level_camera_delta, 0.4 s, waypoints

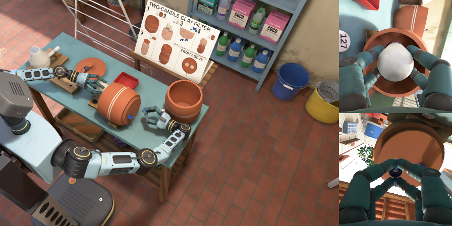R -46 1265 799, -86 0 51, -48 34 -81, 0, tips 18 -6 129, 19 8 130, -19 6 130, -19 -8 130. L -287 1241 931, 94 30 -18, 30 -95 -1, 33, tips 19 24 130, 19 -25 131, -19 -25 131, -19 24 130. Base. Camera 2194, 5 85 53, 100 -6 0

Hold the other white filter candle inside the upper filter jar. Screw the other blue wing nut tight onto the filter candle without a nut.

R499500500t500524484i500461468m500461466r500539466 L525506484501500501486t499481494i501533485m501532486r501469486 B500500500
